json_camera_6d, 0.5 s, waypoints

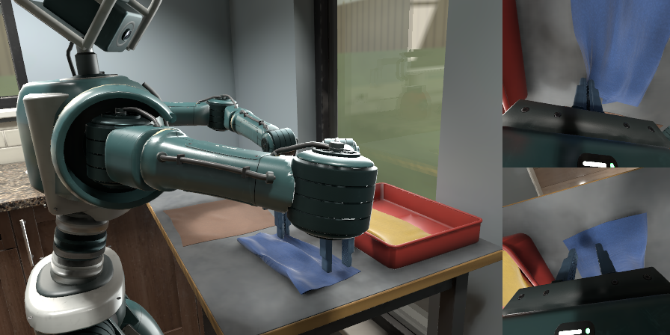R 164 181 761, 4 97 26, -91 14 -38, 35. L 74 148 914, 7 96 27, -91 17 -37, 2. Base. Camera 406, -6 -96 -27
{"right": {"position": [0.164, 0.181, 0.761], "rotation": [0.405, 0.219, -0.888, -0.913, 0.142, -0.381], "gripper": 0.035}, "left": {"position": [0.074, 0.148, 0.914], "rotation": [0.405, 0.220, -0.888, -0.912, 0.168, -0.374], "gripper": 0.002}, "base": [0.000, 0.000, 0.000]}

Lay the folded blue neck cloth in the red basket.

{"right": {"position": [0.164, 0.187, 0.762], "rotation": [0.405, 0.223, -0.887, -0.914, 0.139, -0.382], "gripper": 0.030}, "left": {"position": [0.076, 0.150, 0.917], "rotation": [0.406, 0.220, -0.887, -0.911, 0.175, -0.374], "gripper": 0.000}, "base": [0.000, 0.000, 0.000]}
